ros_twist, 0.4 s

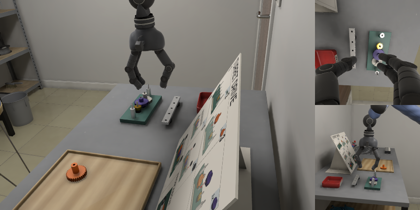R 777 -7 935, 1 -1 -100, -94 34 -1, 58, tips 0 -41 176, 15 40 179, -15 39 178. Base. Camera 795 -805 1282, -1 88 -48, 100 -4 -8

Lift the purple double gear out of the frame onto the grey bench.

twist: {linear: {x: -0.084, y: 0.037, z: -0.021}, angular: {x: 0.00, y: 0.00, z: -0.02}}
gripper: {position: 0.057}
thumb: {thumb_x: 0.000, thumb_y: 0.000, thumb_z: 0.000}
index: {index_x: 0.000, index_y: 0.000, index_z: 0.000}
middle: {middle_x: 0.000, middle_y: 0.000, middle_z: 0.000}
cmd_vel: {linear: {x: 0.000, y: 0.000}, angular: {z: 0.000}}
